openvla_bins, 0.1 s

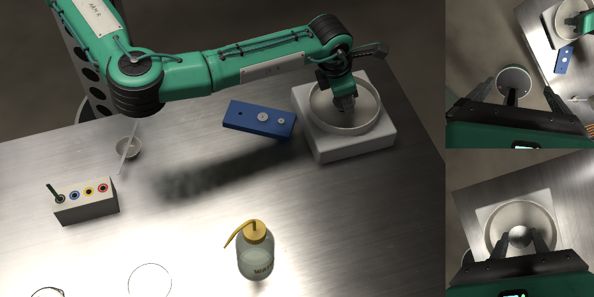R 269 -107 1259, 32 49 81, 16 82 -56, 48. L 131 -441 1221, 6 55 83, -42 77 -48, 110. Camera 1097, -6 -55 -83

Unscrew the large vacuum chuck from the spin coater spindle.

129 128 128 128 131 132 147 128 128 128 128 128 128 255
